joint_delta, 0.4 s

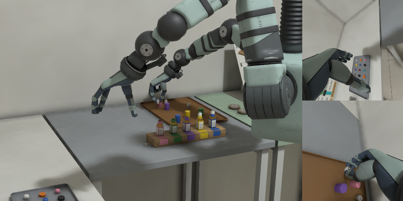R joints 111 36 -9 51 -28 -28 -32, 621 -473 854, -1 0 -100, 97 23 -1, 7, tips 12 28 104, 20 47 106, 5 48 105, -8 34 49. L joints 170 -13 -36 129 -34 -11 -11, 433 287 1053, 0 0 -100, -100 0 0, 81, tips 13 10 103, 18 -89 104, 3 -89 105, -11 -90 102. Torso joints 680. Base. Camera -109 1373 1444, 36 -89 -29, -92 -38 0

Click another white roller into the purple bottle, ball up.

R585479451602502526485493t502511497i498493497m500495498r500501499 L500501499501500500499500 B500500500
